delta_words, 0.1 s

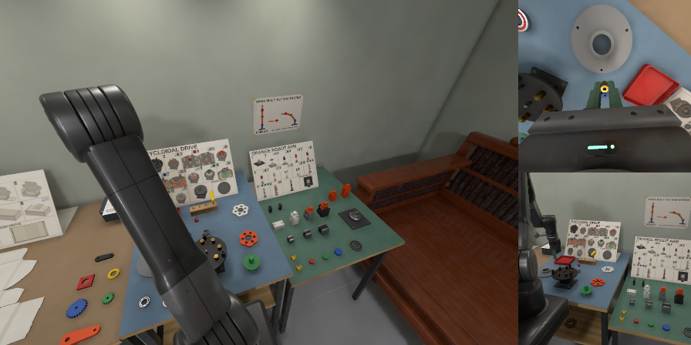R -361 635 494, -1 100 0, -82 -1 57, 13. Base. Camera 740, 0 58 81, 100 0 0

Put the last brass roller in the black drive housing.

R right 41 up 12 near 30 tipnear 1 ccw 1 tipright 1 close 13 B500500500
